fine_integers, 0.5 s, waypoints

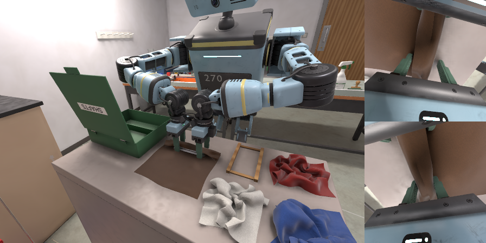R 434 -83 15, 0 0 -100, 100 0 0, 40. L 429 22 19, -1 0 -100, -100 1 1, 64. Base. Camera 946 226 420, -78 -44 -44, -47 88 -5
43389,-8294,1478,-22223,-22188,72,3957,42868,2185,1861,21999,-22327,-42,6438,0,0,0

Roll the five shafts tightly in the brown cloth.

43376,-8292,1469,-22223,-22188,72,3692,43131,2132,1622,22033,-22355,-74,5541,-2,-1,0
